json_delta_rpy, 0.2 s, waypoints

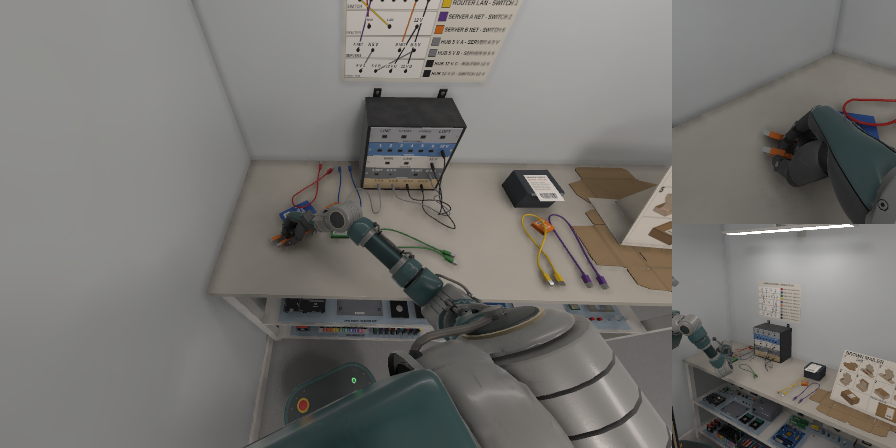R 521 -30 18, -13 64 -76, 98 20 0, 0, tips 17 37 122, 16 57 123, 6 44 69, -10 40 61, -21 40 55. Base. Camera 120 -30 633, 53 -21 -82, -37 -93 0

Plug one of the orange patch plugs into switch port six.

{"arm": {"position": {"x": -0.9, "y": -0.2, "z": 16.5}, "thumb": {"thumb_x": 0.0, "thumb_y": 5.0, "thumb_z": -1.0}, "index": {"index_x": 1.0, "index_y": -6.0, "index_z": -1.0}, "middle": {"middle_x": 0.0, "middle_y": 0.0, "middle_z": -3.0}, "ring": {"ring_x": 0.0, "ring_y": 0.0, "ring_z": -2.1}, "little": {"little_x": 0.1, "little_y": 0.0, "little_z": -1.4}}}
